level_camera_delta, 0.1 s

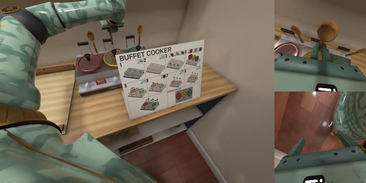R 277 903 -245, -13 97 -22, -87 0 49, 110. L -157 202 637, -36 59 73, 90 2 43, 12. Base. Head 30 50. Camera 1310, 0 77 64, 100 0 0

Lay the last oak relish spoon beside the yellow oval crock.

R500500500 L500500500500500500496 B500500500
